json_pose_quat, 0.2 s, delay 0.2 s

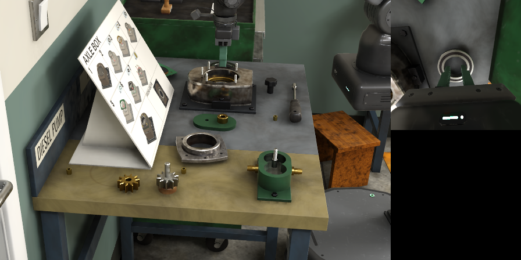R 541 -32 885, 0 0 -100, -17 -99 0, 26. Base. Camera 775 1700 1608, -8 -87 -48, -100 8 2
{"arm": {"position": [0.541, -0.032, 0.885], "rotation": [0.001, 0.997, -0.084, -0.002], "gripper": 0.026}, "base": [0.000, 0.000, 0.000]}

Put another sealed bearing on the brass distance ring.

{"arm": {"position": [0.541, -0.032, 0.868], "gripper": 0.053}}
